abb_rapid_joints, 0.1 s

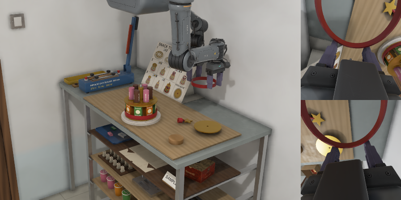R joints 0 -1 -16 92 -28 -92 -52, 399 -99 204, 0 0 -100, 100 10 0, 60. L joints 68 12 -113 85 -60 -20 78, 385 48 204, 1 1 -100, -100 -10 -1, 60. Torso joints 786. Base. Camera -1002 -1550 935, 53 76 -38, 82 -57 1
T_ROB_R: MoveAbsJ [0.0,-1.3,-15.6,91.8,-28.5,-92.5,-51.6], vmax, fine, tool0;
T_ROB_R: g_MoveTo 60.1;
T_ROB_L: MoveAbsJ [67.9,12.4,-113.3,84.8,-60.4,-19.6,77.6], vmax, fine, tool0;
T_ROB_L: g_MoveTo 60.3;
Set_torso [786.0];
Set_base [0.0,0.0,0.0];

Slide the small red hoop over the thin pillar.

T_ROB_R: MoveAbsJ [-0.7,-3.0,-14.1,94.7,-29.1,-95.5,-52.5], vmax, fine, tool0;
T_ROB_R: g_MoveTo 59.8;
T_ROB_L: MoveAbsJ [69.5,13.3,-111.9,87.6,-62.3,-18.9,79.1], vmax, fine, tool0;
T_ROB_L: g_MoveTo 60.1;
Set_base [-0.1,0.0,0.0];
